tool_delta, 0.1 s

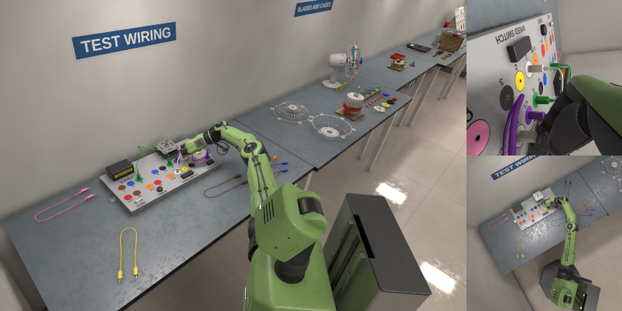R -152 890 1163, -56 69 45, -67 -6 -74, 0, tips 12 38 125, 17 52 126, 6 44 66, -10 41 59. Base. Camera 957, 5 61 79, 100 -9 0

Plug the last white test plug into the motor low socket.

R505498502499500501500t506524490i505476489m500500499r500500499 B500500500
